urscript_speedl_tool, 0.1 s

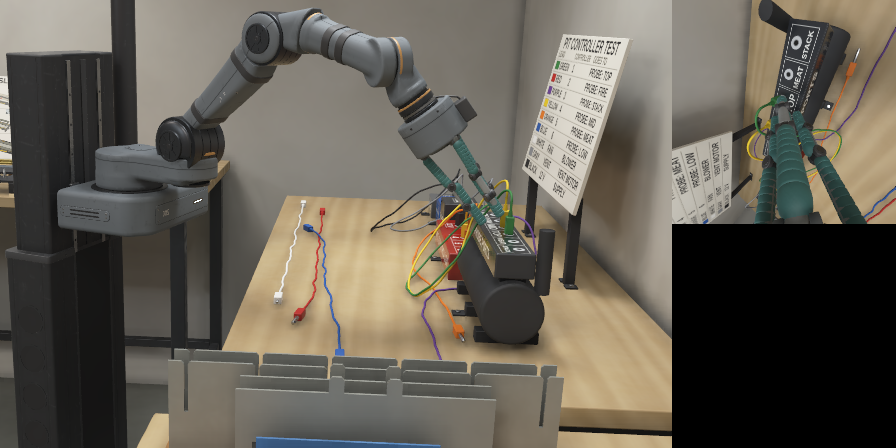R 266 297 1364, 61 79 -4, -48 33 -81, 28. Base. Camera 1347, 1 23 97, 100 -3 0

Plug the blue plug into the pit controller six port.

speedl(in_tool([-0.163, -0.043, -0.116, -0.02, -0.09, 0.08]), a=5)
rq_move(200)
set_base([0.000, 0.000, 0.00])
